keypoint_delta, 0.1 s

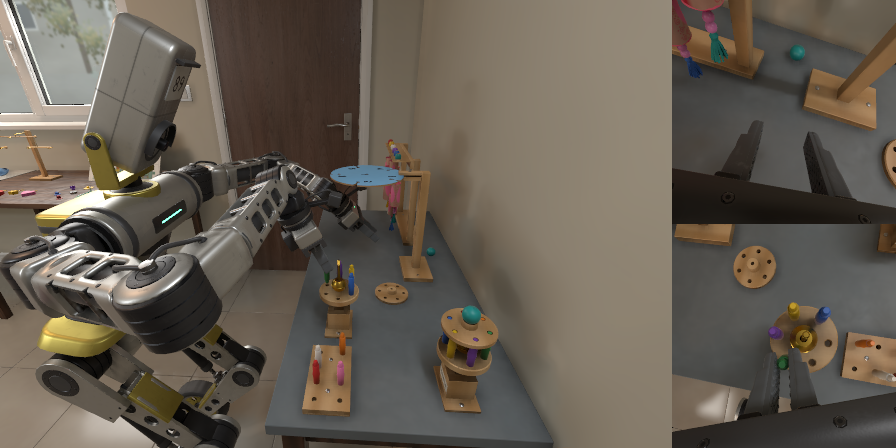R -26 361 576, 40 91 13, 31 0 -95, 11. L 112 435 868, 72 69 3, 4 0 -100, 42. Base. Camera 513, 0 42 91, 100 1 0

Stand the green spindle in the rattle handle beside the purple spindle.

R500508500503500490497500510 L500500500500500500500500500 B500500500
